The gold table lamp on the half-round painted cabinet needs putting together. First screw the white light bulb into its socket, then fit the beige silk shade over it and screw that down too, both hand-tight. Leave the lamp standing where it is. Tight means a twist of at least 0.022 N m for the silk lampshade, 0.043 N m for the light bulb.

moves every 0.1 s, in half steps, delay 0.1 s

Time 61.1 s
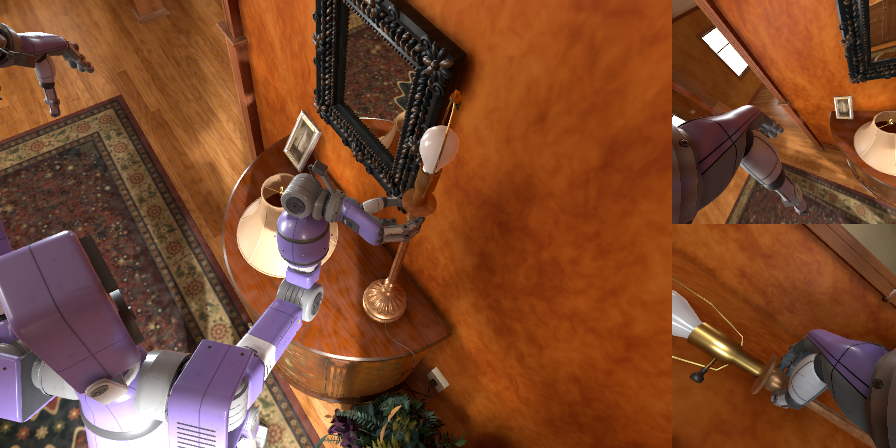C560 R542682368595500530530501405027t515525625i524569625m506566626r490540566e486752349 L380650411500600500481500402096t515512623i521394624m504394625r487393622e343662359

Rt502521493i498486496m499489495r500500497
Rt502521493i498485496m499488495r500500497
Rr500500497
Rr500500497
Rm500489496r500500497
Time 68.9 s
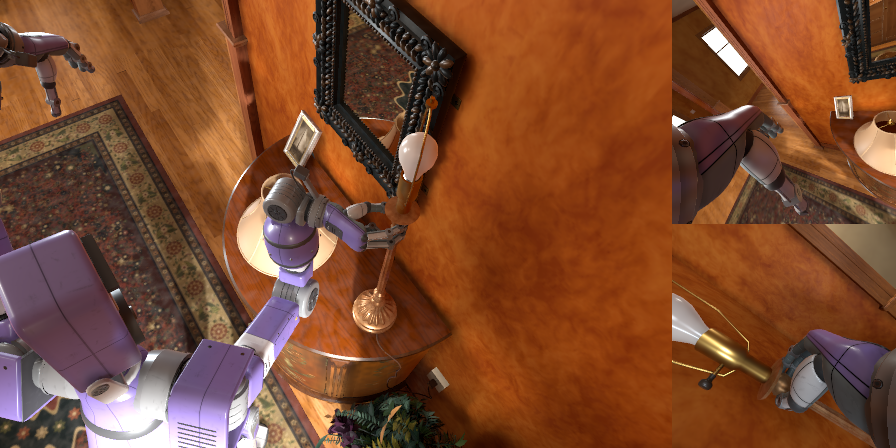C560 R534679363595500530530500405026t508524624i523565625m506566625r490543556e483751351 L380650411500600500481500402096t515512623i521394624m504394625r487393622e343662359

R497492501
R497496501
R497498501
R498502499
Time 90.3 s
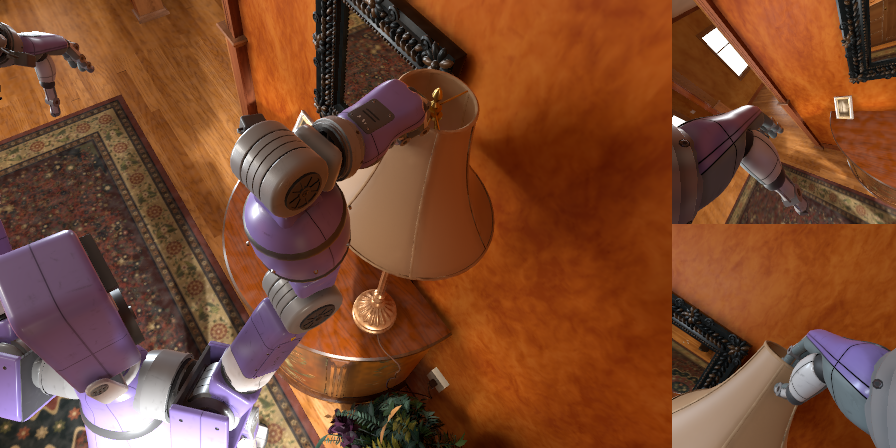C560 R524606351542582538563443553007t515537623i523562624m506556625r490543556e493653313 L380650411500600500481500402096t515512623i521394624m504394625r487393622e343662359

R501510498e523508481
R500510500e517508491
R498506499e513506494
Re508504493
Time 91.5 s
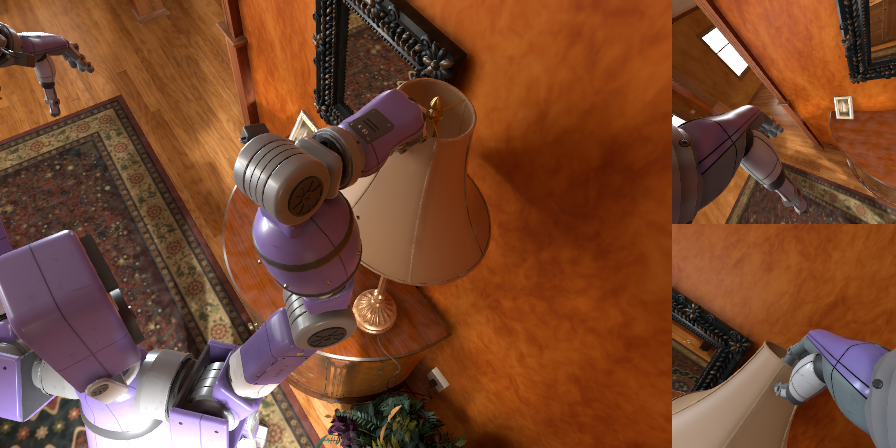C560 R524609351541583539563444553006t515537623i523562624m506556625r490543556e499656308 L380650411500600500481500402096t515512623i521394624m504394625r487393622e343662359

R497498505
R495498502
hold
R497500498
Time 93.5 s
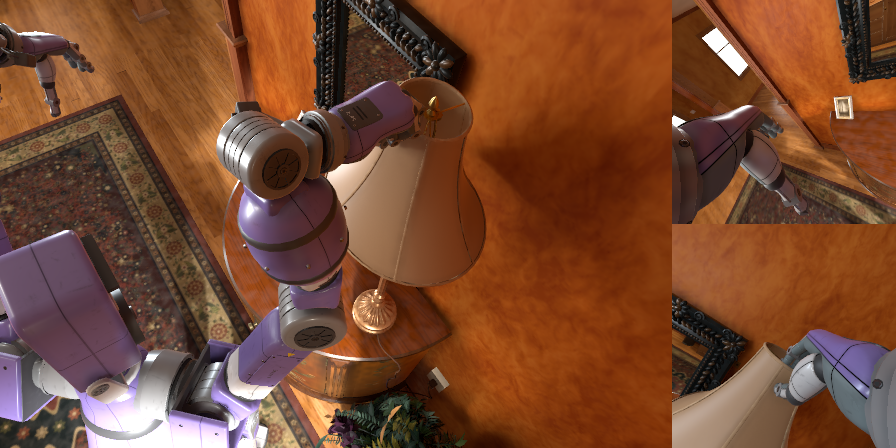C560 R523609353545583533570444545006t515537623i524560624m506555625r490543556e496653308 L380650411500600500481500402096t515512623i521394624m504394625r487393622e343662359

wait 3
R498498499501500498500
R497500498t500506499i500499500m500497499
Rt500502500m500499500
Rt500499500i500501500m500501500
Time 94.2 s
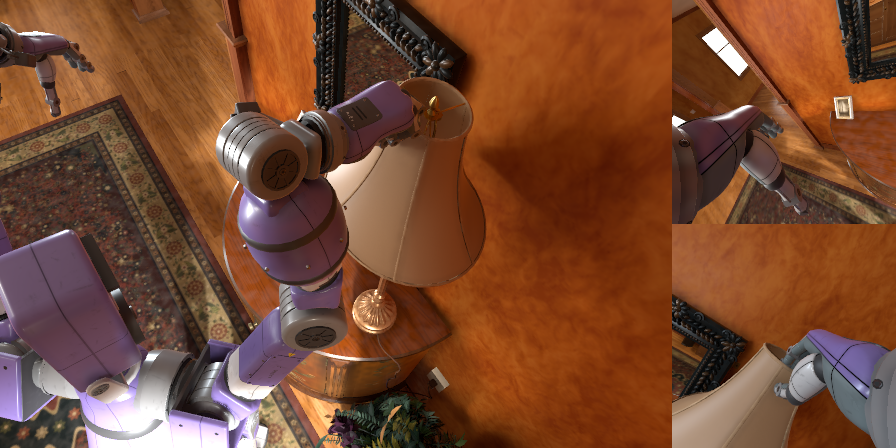C560 R523609353546582534569443545006t515537623i524561624m507555625r490543556e496654307 L380650411500600500481500402096t515512623i521394624m504394625r487393622e343662359

Rt500498500
Rt500497500i500501500m500502499
Rt500497500i500502500m500502499
Rt500494500i500506500m500507499r500499502
Rt500493500i500509500m500511500r500499505
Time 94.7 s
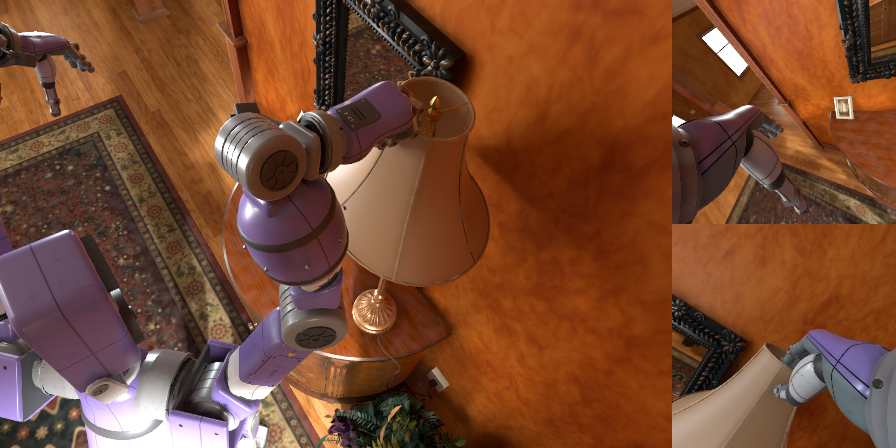C560 R523609353546582534569443545010t515535624i524563625m507558625r490543556e496654307 L380650411500600500481500402096t515512623i521394624m504394625r487393622e343662359

Rt500494501m500510501r500499505
Rt500496501i500502501m500505501r500499506
R502500501t500497501i500498501r500499505
R503490502503500495500i500497500r500499504
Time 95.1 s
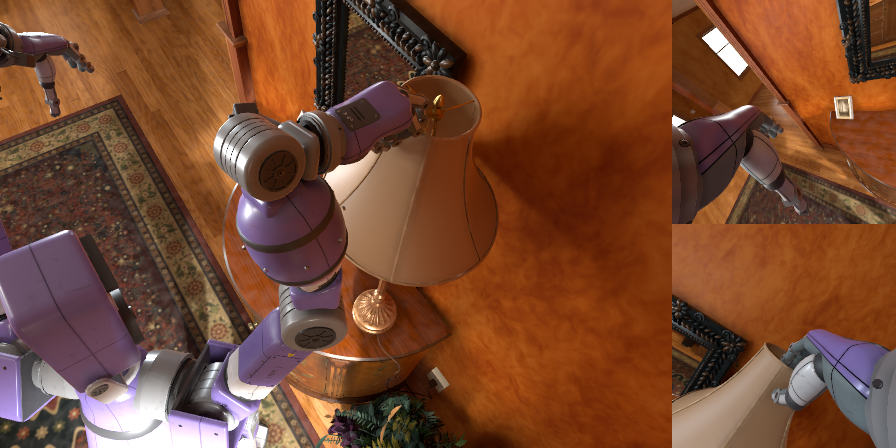C560 R522609352546582534569443545028t515527624i524571625m507569625r490541562e496654307 L380650411500600500481500402096t515512623i521394624m504394625r487393622e343662359

R503480502507502488500t500498500i500499500
R504466498513502482500m500501500
R504456489516502477500t500498500i500502500m500502500r500500501
R500452459519506474500t500498500
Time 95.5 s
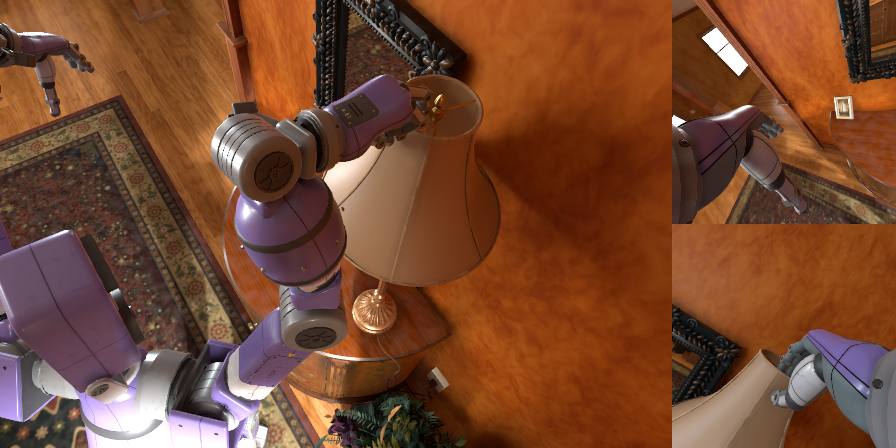C560 R523604353552577537565436541029t515525625i524569625m507569625r490540565e497654307 L380650411500600500481500402096t515512623i521394624m504394625r487393622e343662359

R492452424522504473500e522508478
R481462392526486483500e529514473
R474474372529464489500e534516460
R479484362533450491500e538520446
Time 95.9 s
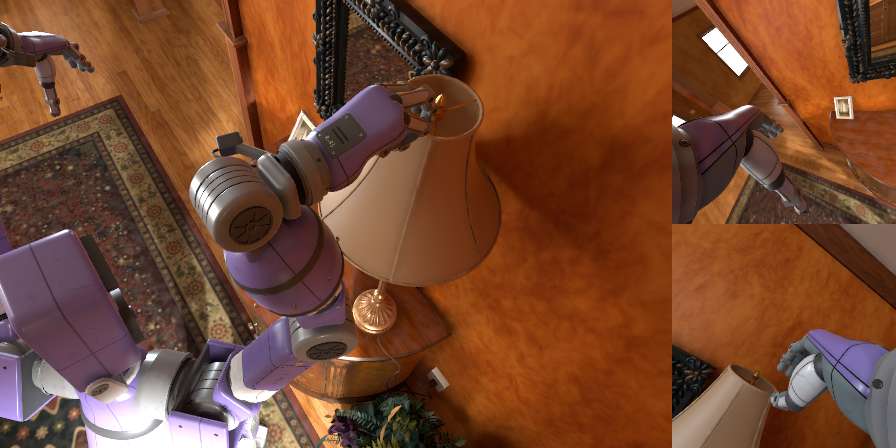C560 R522594339563560549552420530032t515523625i524571625m507571625r490540566e501655303 L380650411500600500481500402096t515512623i521394624m504394625r487393622e343662359

R488492360537446491500i500501500m500501500e540526447
R503502369542450494500
R519510382548456497500
R540520405553464505500
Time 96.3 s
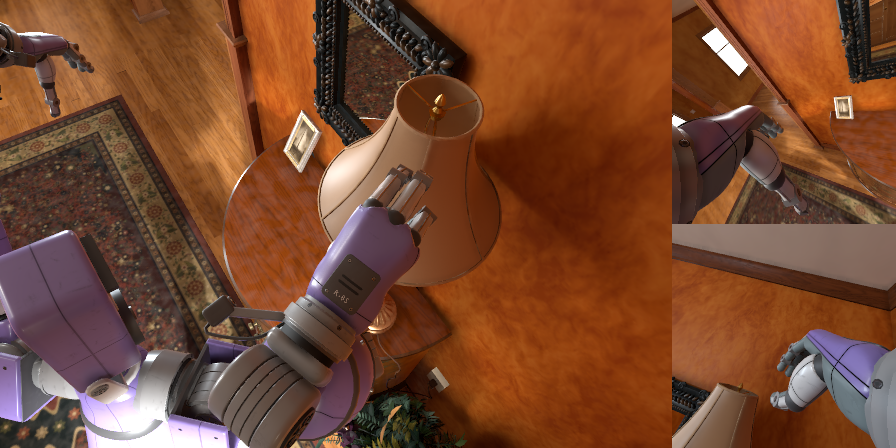C560 R518591315545541579538411525033t515523625i524571625m507571625r490540566e509661292 L380650411500600500481500402096t515512623i521394624m504394625r487393622e343662359

R559524425556470511500t500499500
R572528451557478521500
R579532471555482529500
R574534487549488530500e549602503
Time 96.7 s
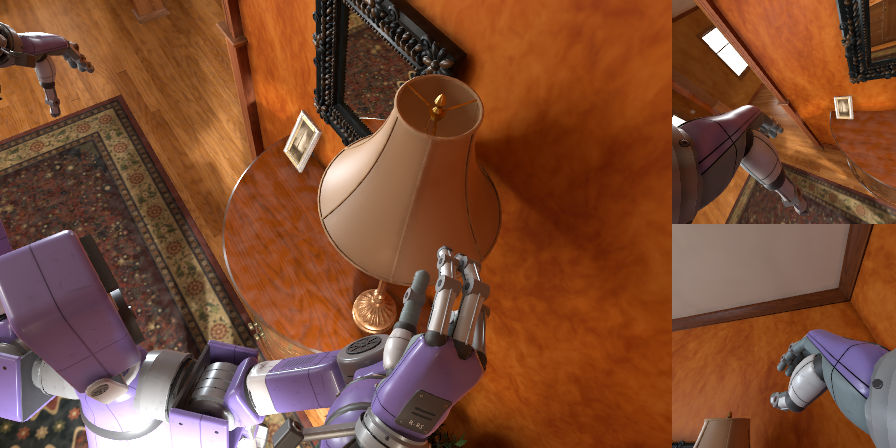C560 R527594296523507597539408498034t515522625i524572625m507572625r490540566e522676291 L380650411500600500481500402096t515512623i521394624m504394625r487393622e343662359

R566534496543494529500e542606483
R559532501538496526500e531598478 Le500500500
R553532505533498523500e518574505 Le500500500
R549530507529500521500e505546544
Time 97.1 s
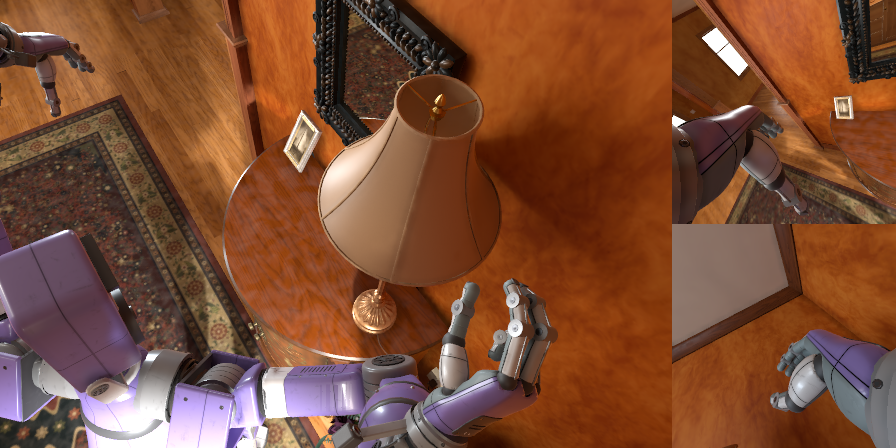C560 R543601293517474595560427469034t515522625i524572625m507572625r490540566e530699289 L380650411500600500481500402096t515512623i521394624m504394625r487393622e343662359

R550534512528500523500e499532575
R561544514534504529500e490536598
R574560512547506536500
R571578508552512534500
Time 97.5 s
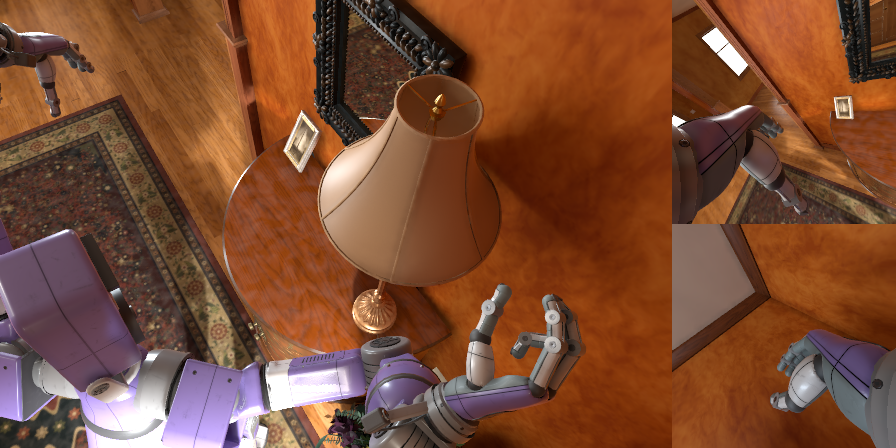C560 R554607294524455586571447453034t515522625i524572625m507572625r490540566e530707303 L380650411500600500481500402096t515512623i521394624m504394625r487393622e343662359

R563592503556518527500
R539602492556526515500
R515610481554534506500m500501500
R477606480545538486500
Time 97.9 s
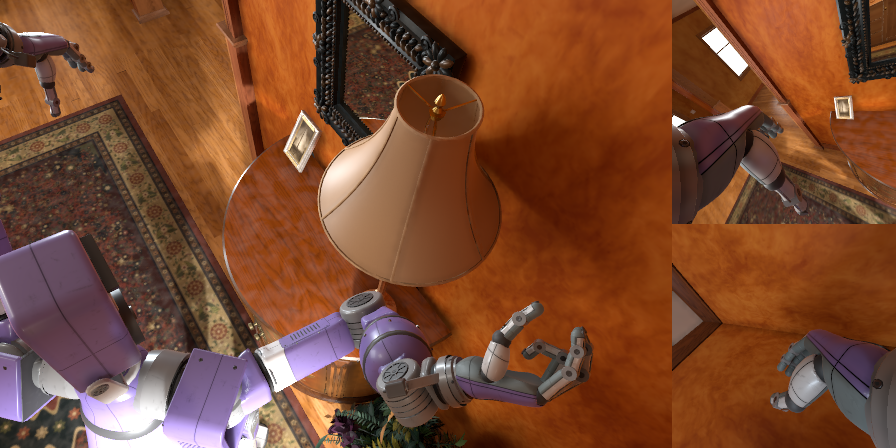C560 R568625293543431559570484431034t515522625i524572625m507572625r490540566e520721329 L380650411500600500481500402096t515512623i521394624m504394625r487393622e343662359

R442598485532538468500
R412582496515534453500
R393564506500528443500t500499500i500501500
R391550518485520441500
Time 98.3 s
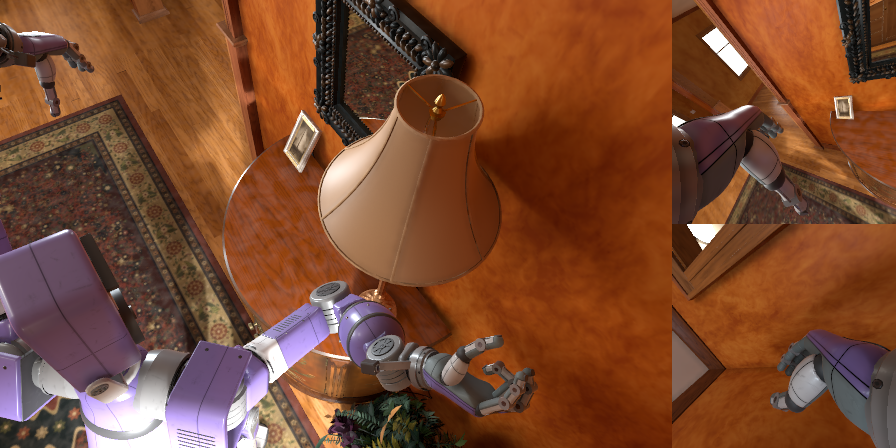C560 R557645288539413529548492413035t515522625i524572625m507573625r490540566e505746339 L380650411500600500481500402096t515512623i521394624m504394625r487393622e343662359

R403544530477514448500
R416546542469512450500
R430556555460514452500e480580305
R460564562463518460500e478546336
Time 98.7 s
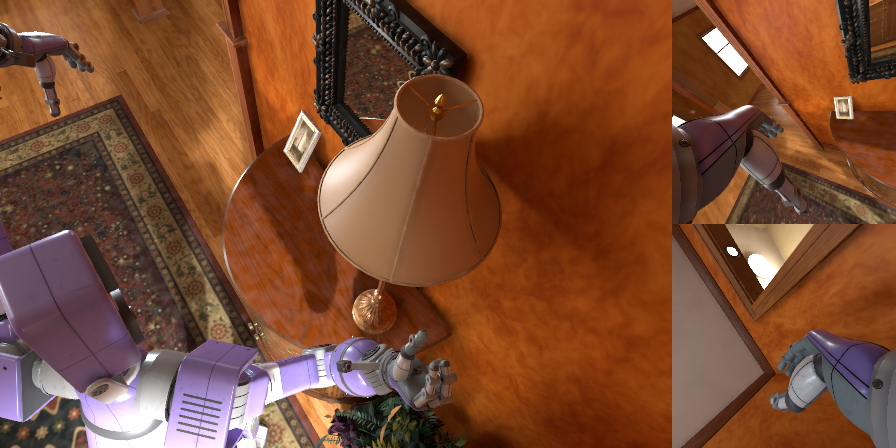C560 R536656294508409540528464411036t515521624i524573625m507573625r490540566e500776309 L380650411500600500481500402096t515512623i521394624m504394625r487393622e343662359

R512574569475526472500
R550562570489526482500
R556520568498506492500
R545486562499490497500
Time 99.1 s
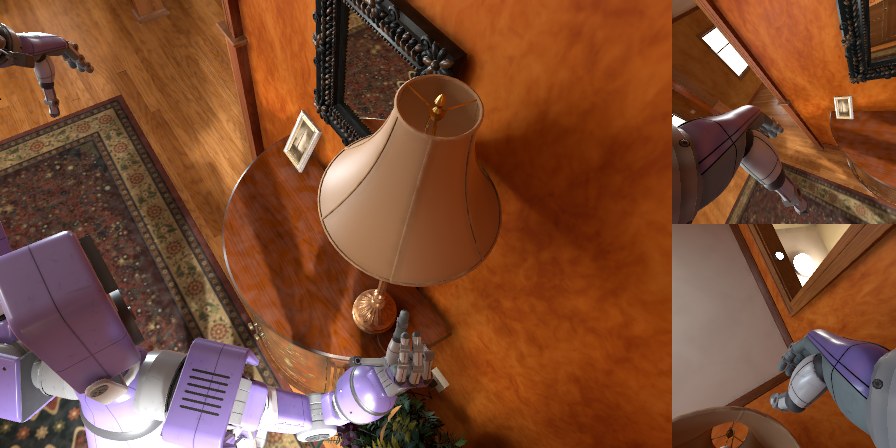C560 R535669307498417556503444417036t515521624i524573625m507573625r490540566e497782288 L380650411500600500481500402096t515512623i521394624m504394625r487393622e343662359

R529474546500486500500
R516480528499490502500
R508490514
hold
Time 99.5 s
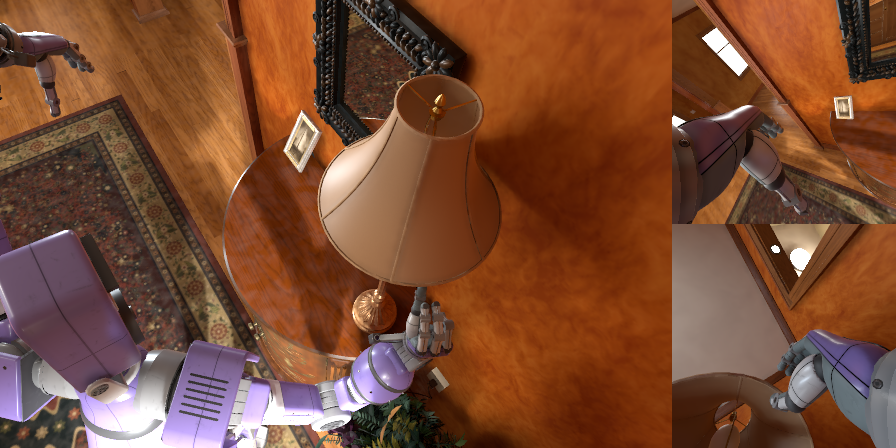C560 R541666317493417555508444417036t515521624i524573625m507573625r490540566e504777293 L380650411500600500481500402096t515512623i521394624m504394625r487393622e343662359

hold
hold
R503492506500494500500
R511484513500490500500t500503500i500498500m500497500
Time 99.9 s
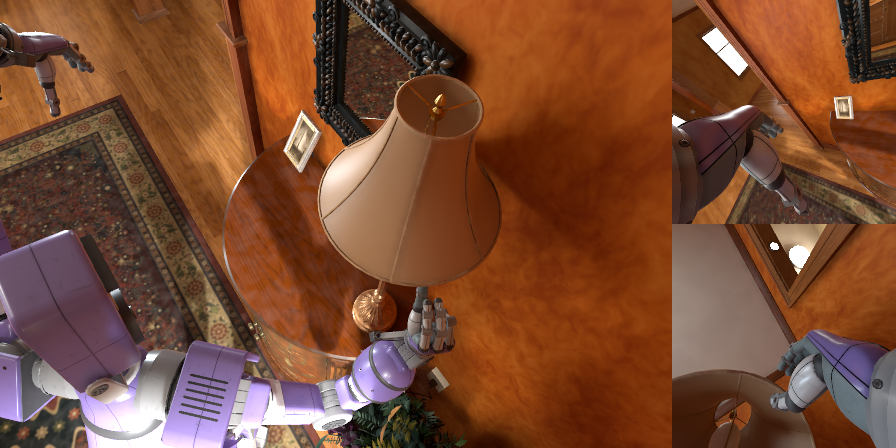C560 R542666318493417556509444418036t515521624i524573625m507573625r490540566e505776293 L380650411500600500481500402096t515512623i521394624m504394625r487393622e343662359

R518476522500484500500t500504500i500499500m499498500r500500499
R522472526500482500500i500499500r500500498
R523474524499480502500t500504500i500496500m500496500r500499500
R523480520499480502500t500505500i500495500m500495500r500500501
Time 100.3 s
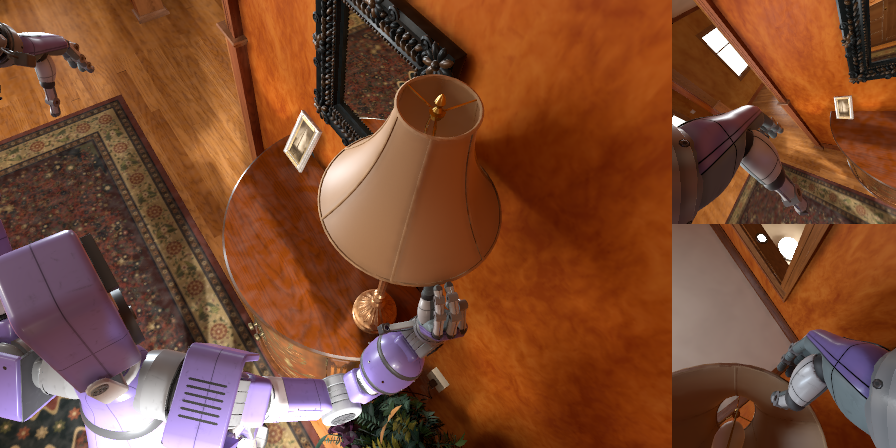C560 R545660323486417554519444419031t515525624i524571625m506570625r490540565e509772295 L380650411500600500481500402096t515512623i521394624m504394625r487393622e343662359

R518488513500484500500i500495500m500495500r500500501
R514492508500488500500t500505500i500495500m500495500
R509496505t500504500i500495500m500495500
Rt500504500i500495500m500495500
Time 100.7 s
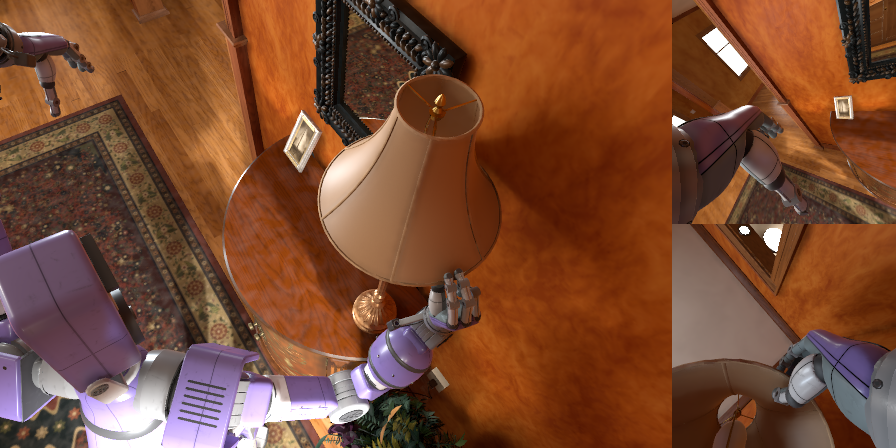C560 R549658325481417553528444422019t515530625i524565625m506564625r490540566e513767296 L380650411500600500481500402096t515512623i521394624m504394625r487393622e343662359

Rt500504500i500495500m500495500
Rt500505500i500495500m500495500
Rt500505500i500495500m500495500
Rt500505500i500495500m500494500
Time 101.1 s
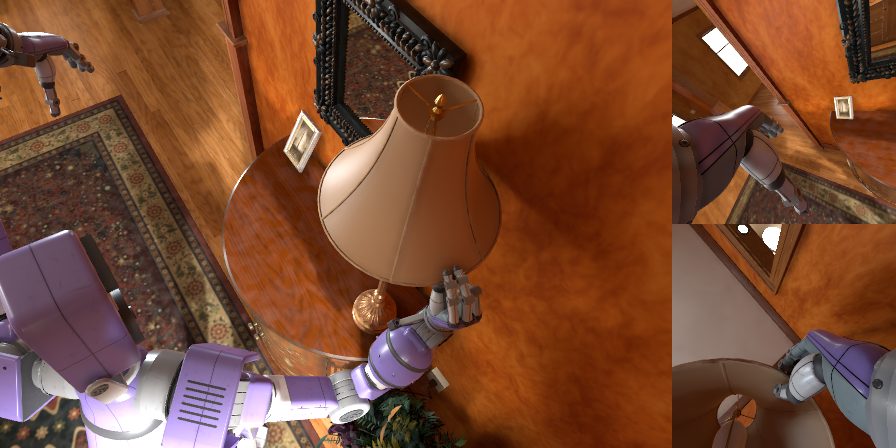C560 R549658325481417553528444422007t515535625i524558625m506558626r490540566e514767296 L380650411500600500481500402096t515512623i521394624m504394625r487393622e343662359

Rt500500499i500495500m500494500
R492500498500504500500i500494500
R459500491500528500500t500505499i499499499m500499499
R426500485500556500500r500500498
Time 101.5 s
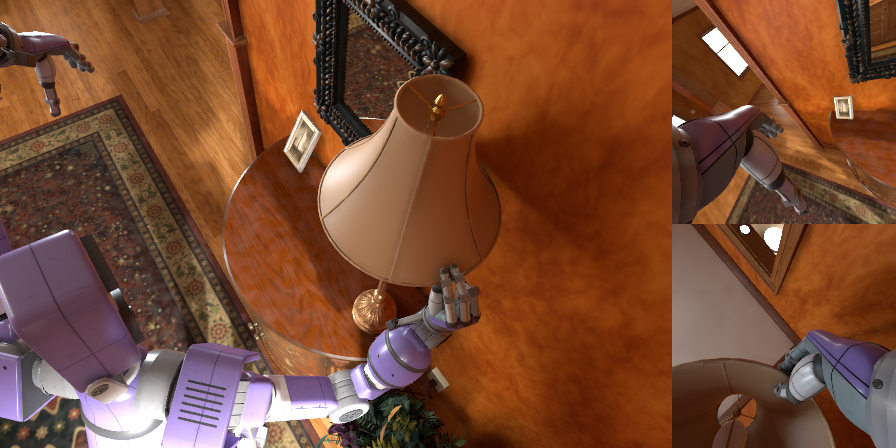C560 R549658325482417553527444422002t515536624i524553626m506552626r490540566e513767296 L380650411500600500481500402096t515512623i521394624m504394625r487393622e343662359

R405500492500570500500
R401500501501574498500r500500497
R404500515499572497500i500499500
R406500527499572497500
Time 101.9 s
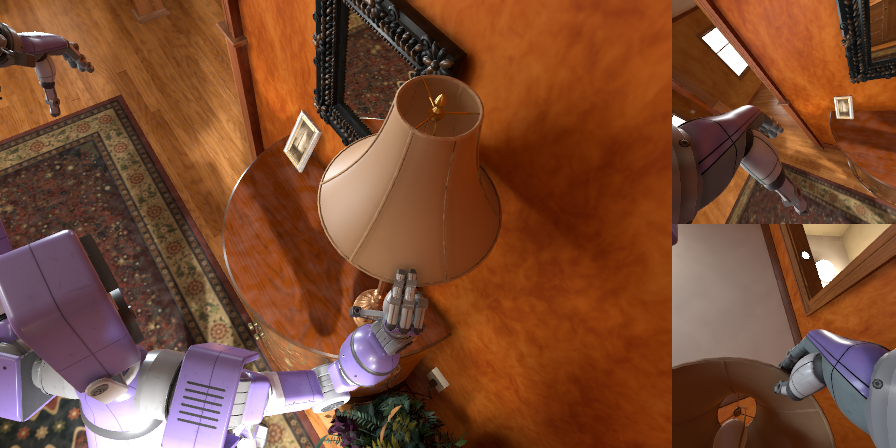C560 R530658324511417555484444419001t515538625i523555625m506553625r490540563e503776302 L380650411500600500481500402096t515512623i521394624m504394625r487393622e343662359

R411500539501570498500
R416500551501570498500
R423500562500572500500
R432500572498572499500
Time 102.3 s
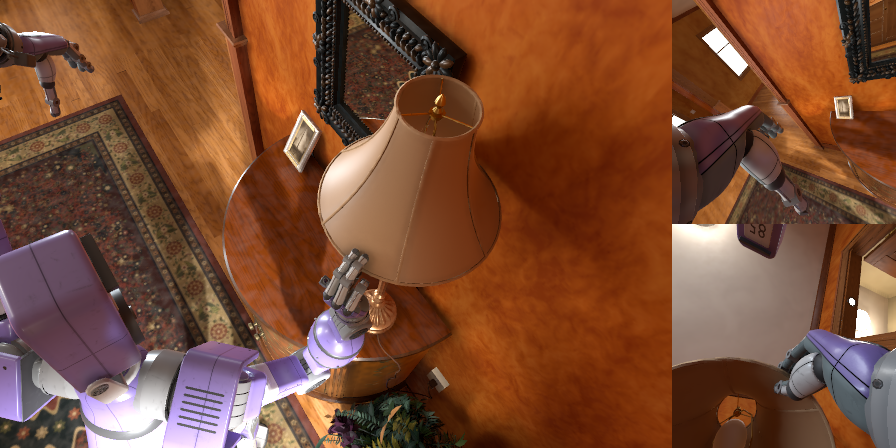C560 R512658333537417542445444438001t515538625i523555625m506553625r490540563e490781314 L380650411500600500481500402096t515512623i521394624m504394625r487393622e343662359

R444500579498570499500
R453500586499570497500
R466500593499572497500e423482567
R476500599497570498500
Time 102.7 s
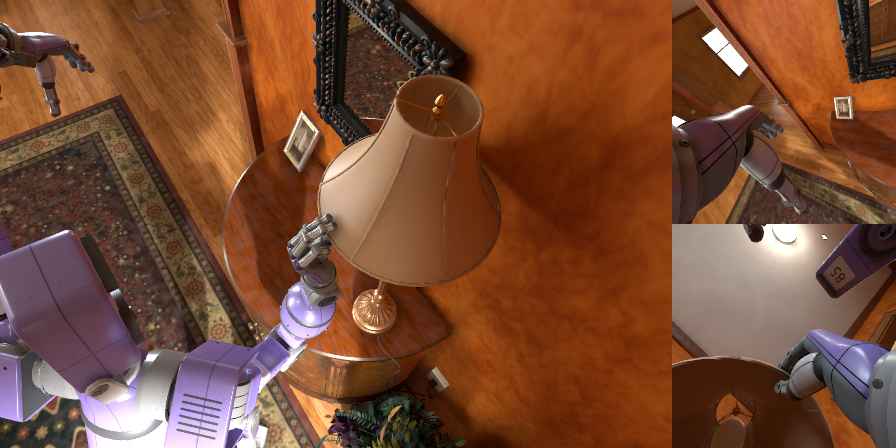C560 R502658348554417517422444473001t515538625i523554625m506553625r490540563e475780328 L380650411500600500481500402096t515512623i521394624m504394625r487393622e343662359

R487500603497570498500e441470556
R501500604497572498500e464466547
R516500601498572499500e488464541
R523500589498566499500t500503499e503464536
